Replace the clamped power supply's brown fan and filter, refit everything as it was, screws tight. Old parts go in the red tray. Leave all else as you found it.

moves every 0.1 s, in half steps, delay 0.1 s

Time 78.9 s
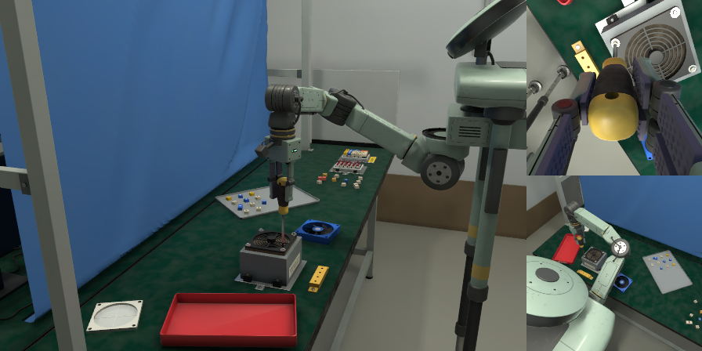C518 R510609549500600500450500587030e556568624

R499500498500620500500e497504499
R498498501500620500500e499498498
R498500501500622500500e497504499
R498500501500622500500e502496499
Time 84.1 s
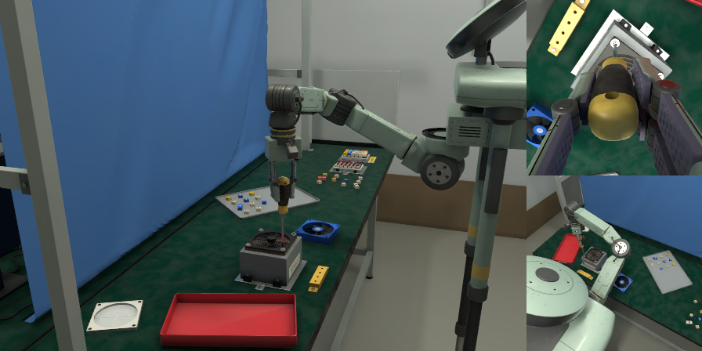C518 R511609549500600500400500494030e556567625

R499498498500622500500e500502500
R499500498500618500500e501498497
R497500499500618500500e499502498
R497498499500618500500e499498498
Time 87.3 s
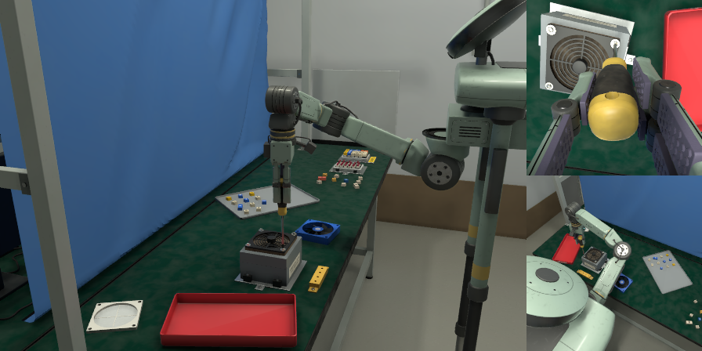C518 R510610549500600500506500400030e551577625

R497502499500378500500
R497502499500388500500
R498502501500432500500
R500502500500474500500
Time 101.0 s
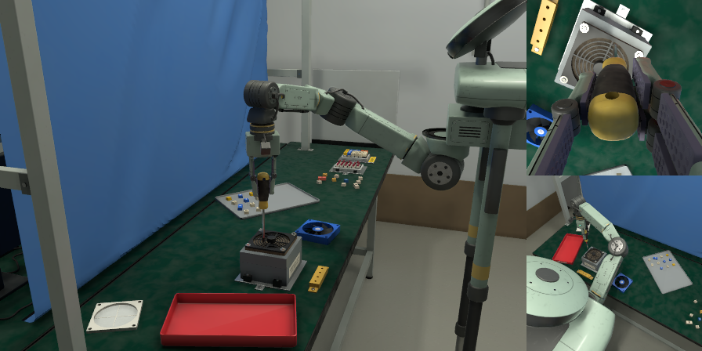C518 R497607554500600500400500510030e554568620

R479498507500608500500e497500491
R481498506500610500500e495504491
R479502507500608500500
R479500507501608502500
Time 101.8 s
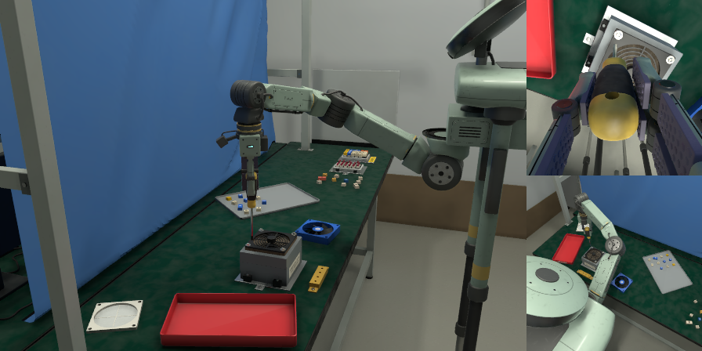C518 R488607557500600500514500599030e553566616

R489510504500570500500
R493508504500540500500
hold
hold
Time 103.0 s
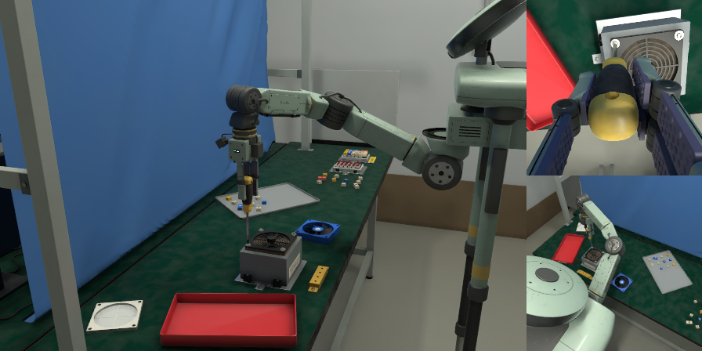C518 R486611557500600500533500594030e551571616

R502502499500386500500
R502502499500386500500
R501502502499386498500e497510503
R503502501499386498500
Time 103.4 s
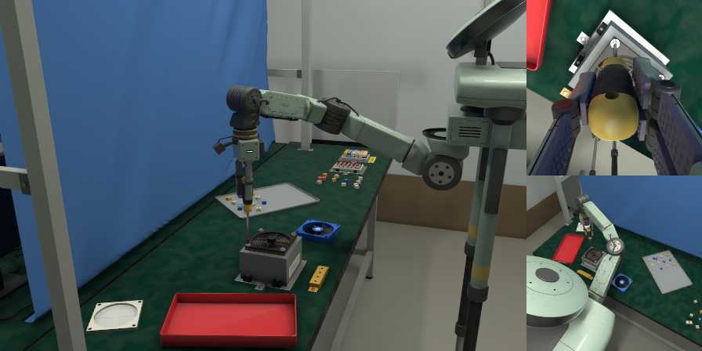C518 R487611557500600500452499588030e550574617

R503502501500386500500
R503502501500386500500
R501502502499386498500
R499502503499386498500
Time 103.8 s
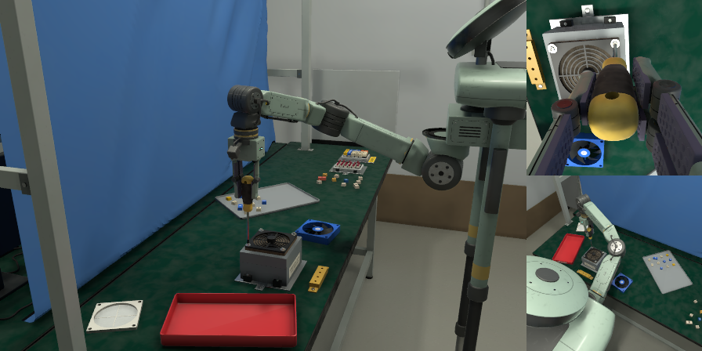C518 R487611558499600500403499522030e549576618

R499502503499386498500
R498502501500388500500
R500502500500386500500
R498502501500390500500
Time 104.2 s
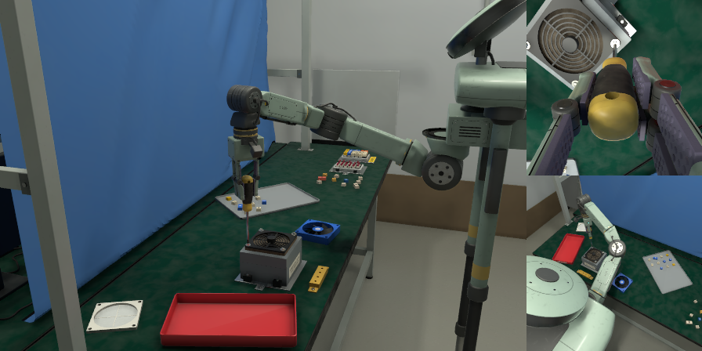C518 R487611558500600500419500442030e548579618

R498502501500386500500
R498502501500388500500e497500497
R498502501500386500500
R498502501500388500500
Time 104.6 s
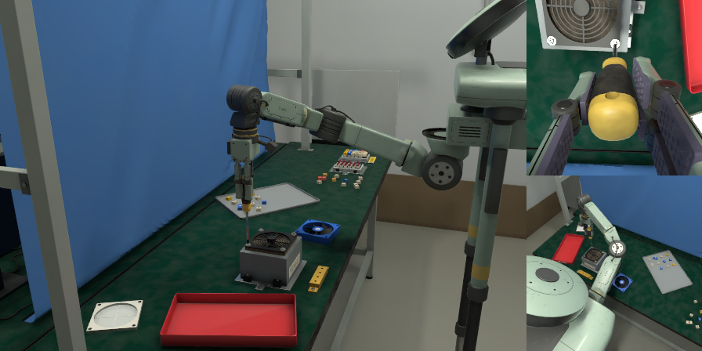C518 R487611558500600500489500401030e548580618

R497502499500394500500
R497502499500432500500
hold
R500502500500496500500
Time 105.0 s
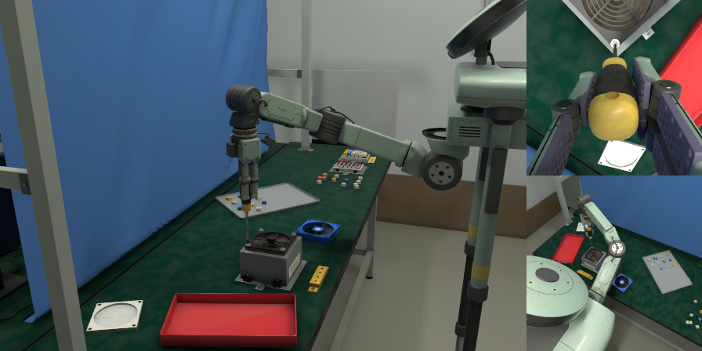C518 R486611558500600500548500412030e547581617

hold
hold
R497496499
R497492499500504500500
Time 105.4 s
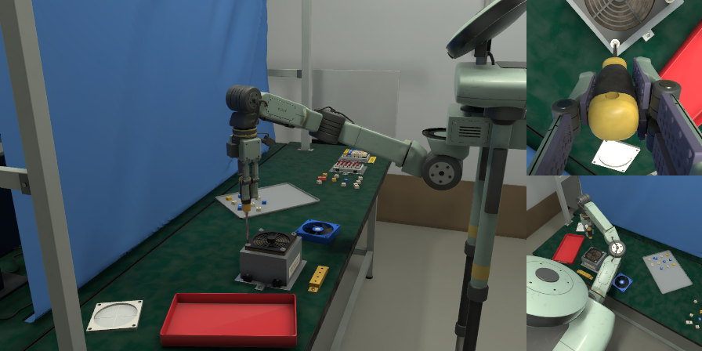C518 R486611558500600500548500412030e547581617

R499492498500526500500
R502494499500548500500
R502498499500558500500
R501500502500564500500
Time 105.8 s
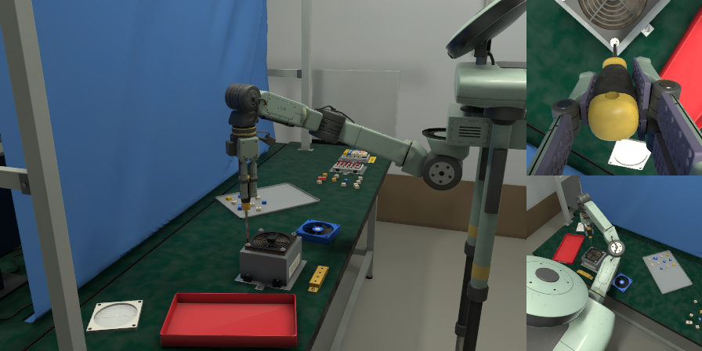C518 R486609558500600500526500403030e548579616

R503500501500584500500
R502498499500606500500
R501498497498616501500
R501500497498620501500
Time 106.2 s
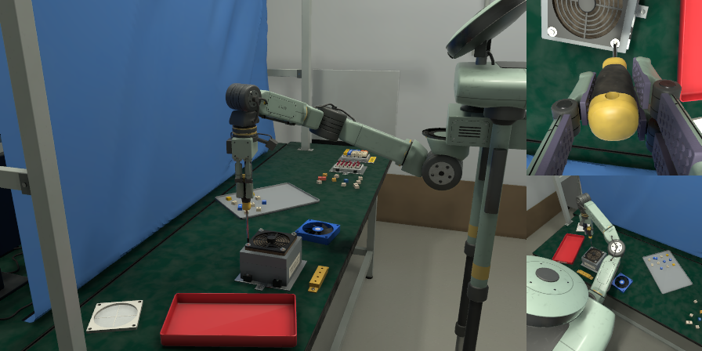C518 R487609558500600500460500408030e548577617

R501500502500618500500
R500498500500620500500
R499498498500618500500
R501500497500620500500
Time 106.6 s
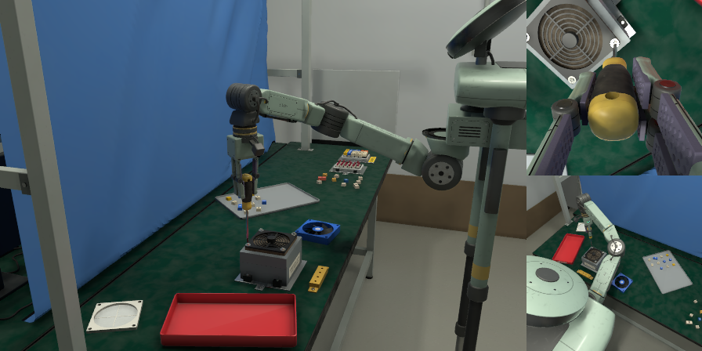C518 R487609558500600500404500473030e550575617

R501500497500620500500
R499500498500620500500
R497498499500622500500
R499498498498618501500
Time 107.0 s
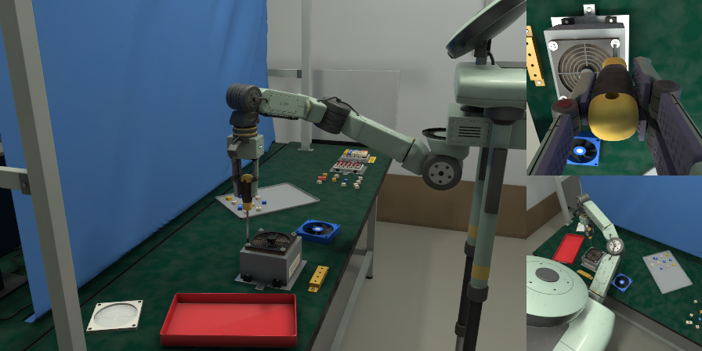C518 R487609557500600500418500557030e551571616

R500500500500620500500
R498500501500622500500
R497500499500620500500
R498498501500620500500e501496497
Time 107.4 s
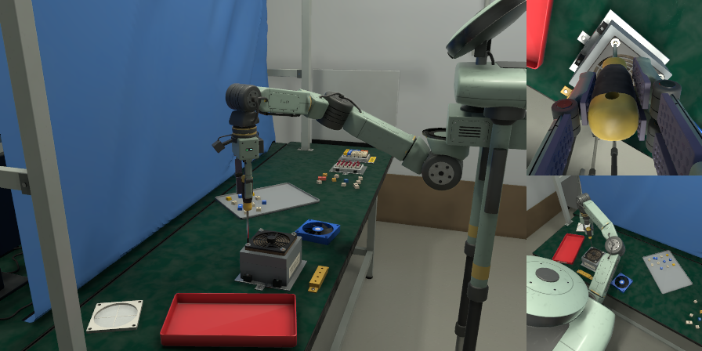C518 R486610557500600500493500600030e553567616

R498498501500620500500
R498500501500618500500e502498499
R500498500500618500500e498504501
R501500502500610500500
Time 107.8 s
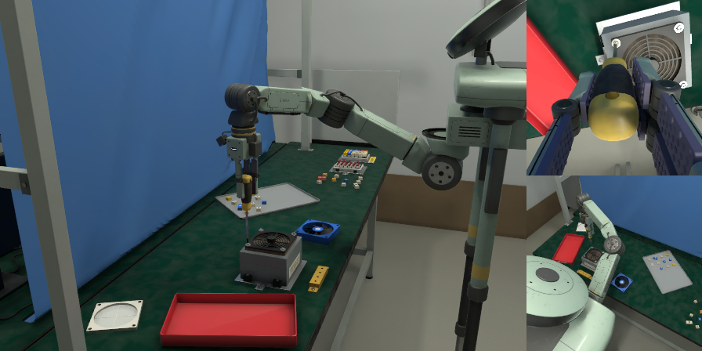C518 R486609557500600500573500569030e552568615

R501508502500572500500
R500512500500518500500
R500508500500456500500
R499504498500408500500
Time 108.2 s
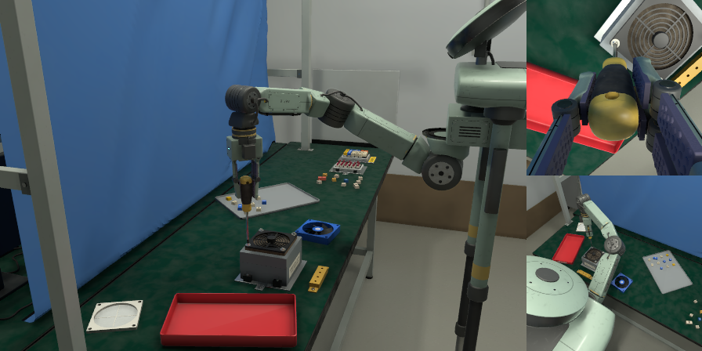C518 R486611558500600500593500538030e552568616

R499504498500382500500
R499504498500378500500
R500504500500380500500
R500504500498376501500
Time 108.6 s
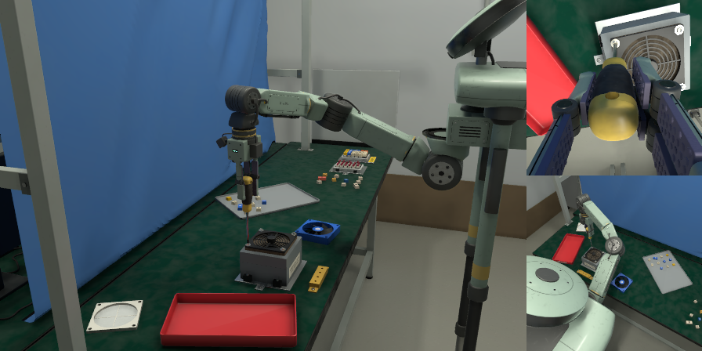C518 R486610557500600501534499594030e551571616

R500504500498378501500
R500504500498378501500
R500504500500376500500
R500504500498380501500
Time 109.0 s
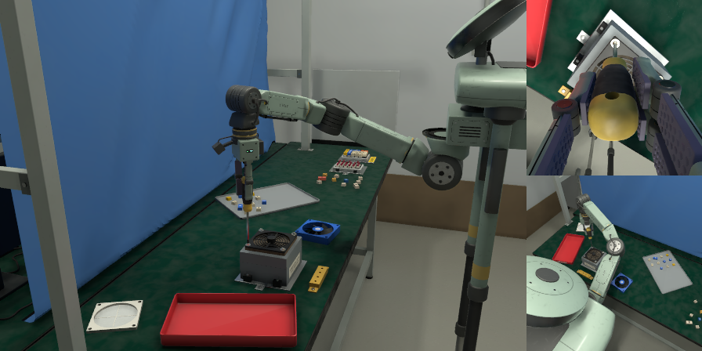C518 R487610557500600501448500586030e549575616

R501504502498380501500
R501504502498376501500
R500504500498376501500
R498504501500378500500
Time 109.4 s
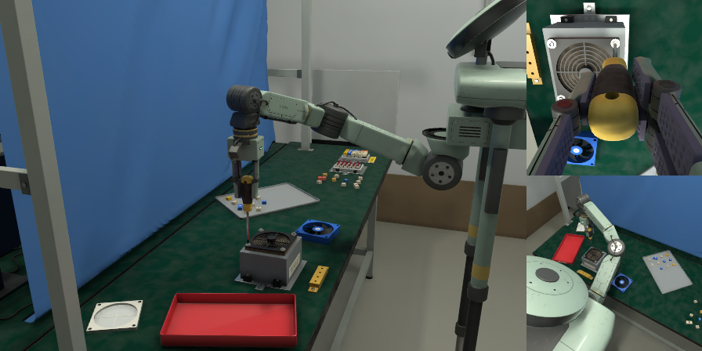C518 R487610558500600500401500514030e548578617

R498504501500380500500
R498504501497378499500
R498504501497378499500
R498504501498378501500e504492505
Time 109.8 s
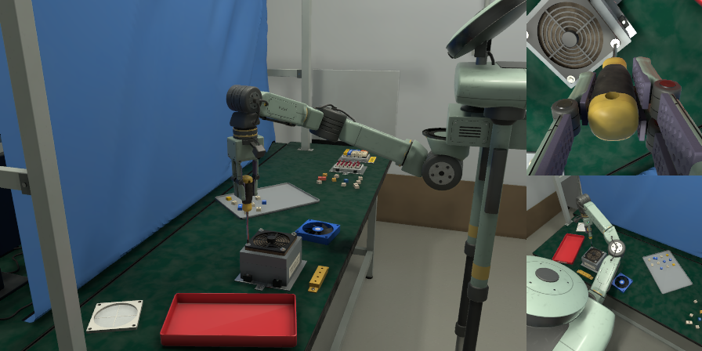C518 R487610558500600500426500433030e548580617

R498504501498376501500
R498504501500378500500
R497504499500378500500
R497504499499386498500
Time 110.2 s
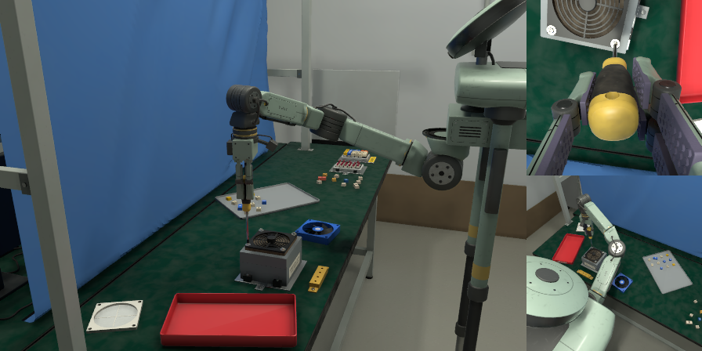C518 R487610558500600501506501400030e548579617

R497504499499426498500
R498504501498472501500
R500504500498494501500
hold
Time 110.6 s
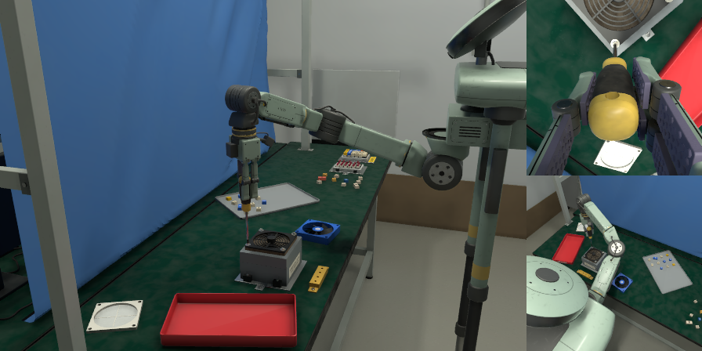C518 R486610558500600500548500412030e547580617

hold
R499498498
R500492500500508500500
R500490500498550501500
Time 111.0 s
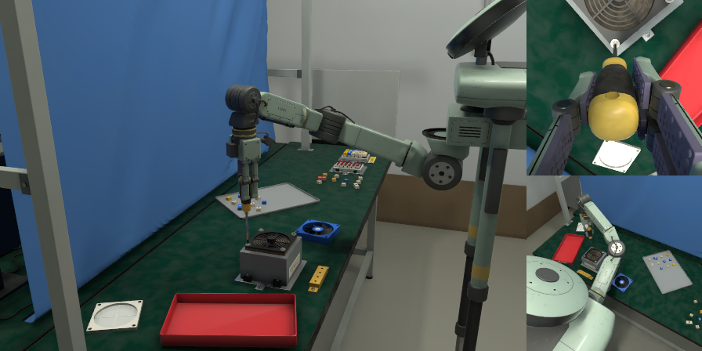C518 R486610558500600501546500411030e547580616

R502494499498594501500
R503498501500616500500
R500500500500618500500
R500498500500618500500
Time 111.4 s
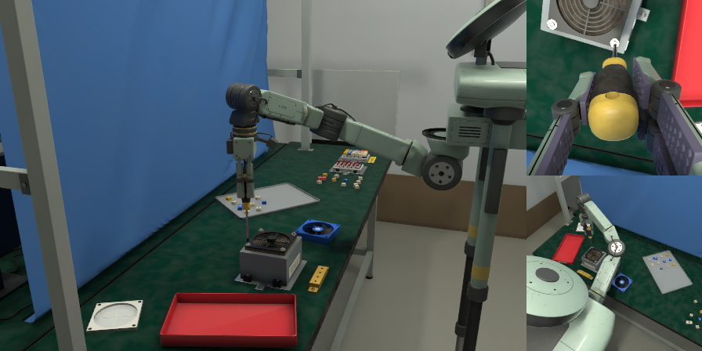C518 R486609558500600500471500404030e548578617

R502498499500620500500
R502500499498618501500
R502500499498620501500
R499500498500620500500
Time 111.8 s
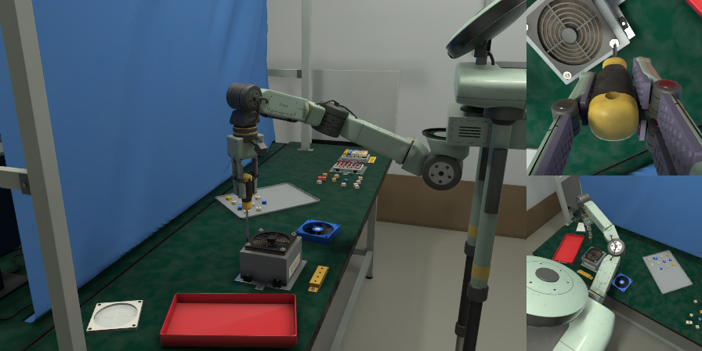C518 R487609558500600500407500462030e550575617

R499498496500620500500
R499500498500620500500
R500498500500620500500
R500498500500618500500
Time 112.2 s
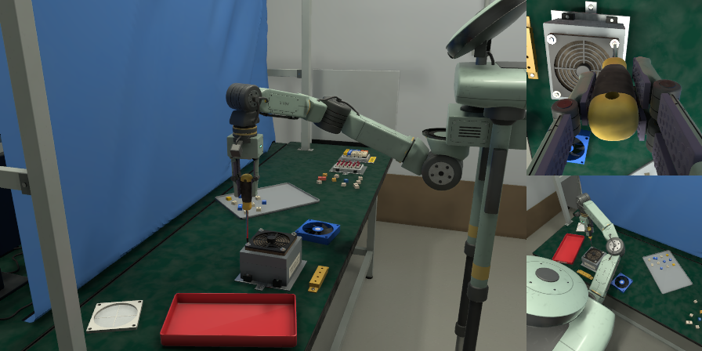C518 R487609558500600500413500549030e551571616

R499500498498618501500
R499500498498620501500
R498500501500622500500
R497498499500618500500e501494496
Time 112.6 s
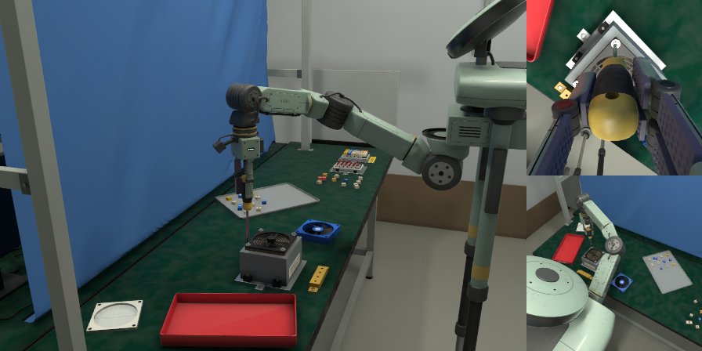C518 R486609557500600500481500598030e553568616

R497498499500622500500
R498500501500622500500e503494497
R501500502500620500500e497504499
R501500502500618500500
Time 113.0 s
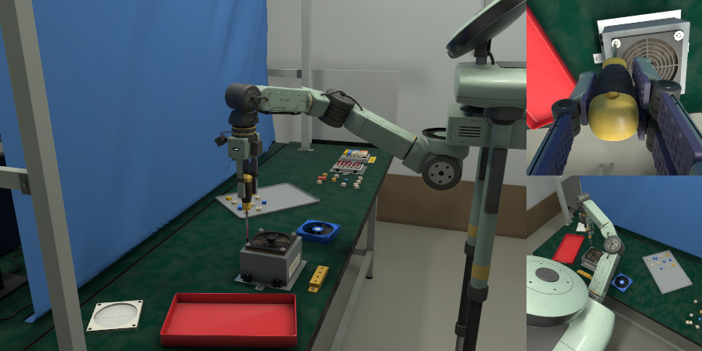C518 R486609557500600500565500576030e553567615

R499502503500612500500e500500500
R500504500500570500500e495510504
R500510500500520500500
R500510500500456500500
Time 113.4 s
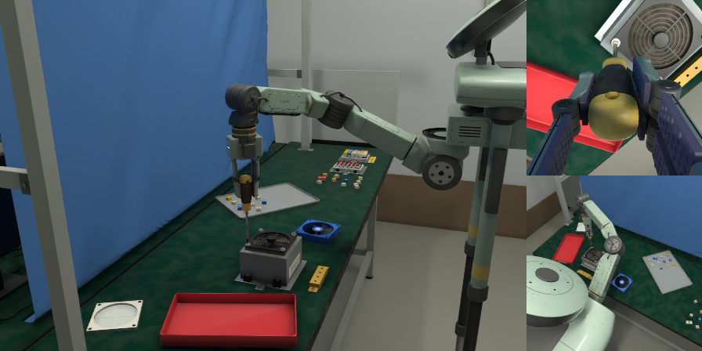C518 R486610558500600501594500534030e552569616

R499504498500406500500
R499504498500384500500
R500504500500378500500
R500504500498378501500
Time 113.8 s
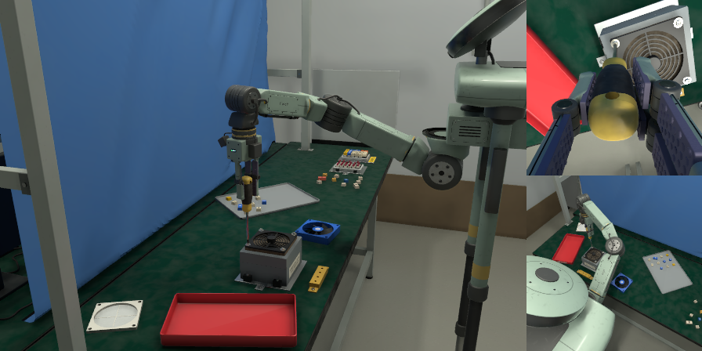C518 R486610557500600501544499590030e551572616

R500504500498380501500
R500504500500380500500
R500504500500378500500
R500504500500378500500
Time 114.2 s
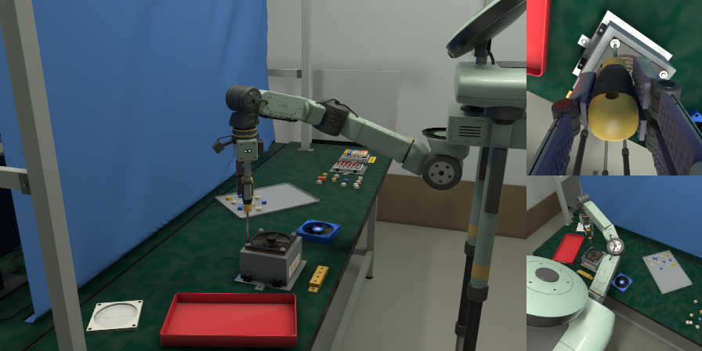C518 R487610557500600501459499591030e549575617

R500504500498376501500
R501504502498376501500
R501504502498378501500
R500504500498378501500
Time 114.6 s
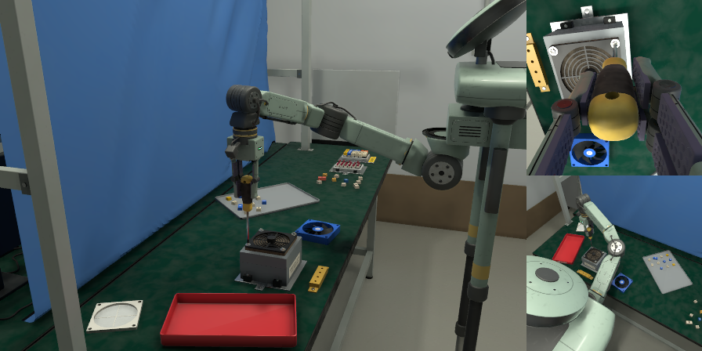C518 R487610558500600500403500525030e548578617

R498504501500378500500
R498504501500378500500
R498504501498378501500e501500504
R498504501498378501500e504494505
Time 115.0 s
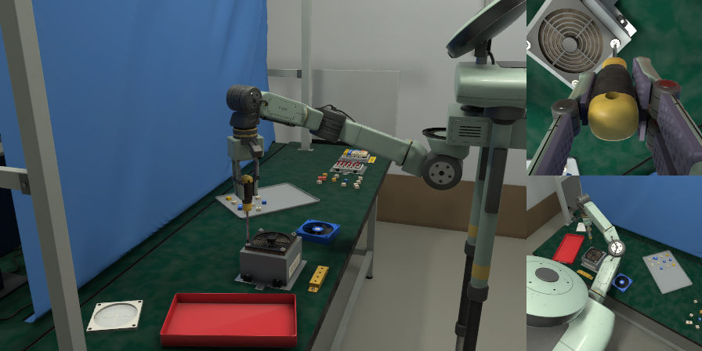C518 R487610558500600501420500440030e548579617

R498504501498380501500
R498504501500378500500
R497504499500376500500
R497504499499380498500
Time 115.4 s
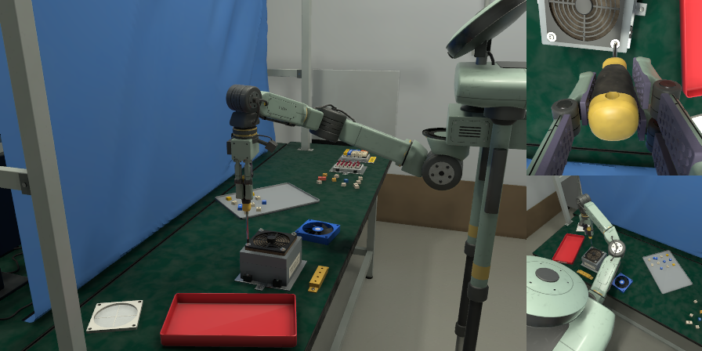C518 R487610558500600501496501400030e548580617

R496504499497388499500
R498504501498426501500
R500504500498472501500
hold
